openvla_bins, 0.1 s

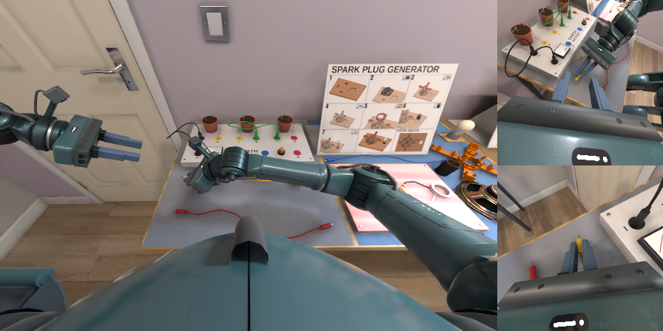R -184 39 517, -73 21 65, 31 -74 59, 10. L -279 -37 407, 80 18 57, 29 73 -63, 36. Base. Head 0 49. Camera 442, 0 -66 -75

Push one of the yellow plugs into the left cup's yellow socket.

129 119 125 137 126 114 0 128 128 128 128 128 128 83 128 128 128 128 128
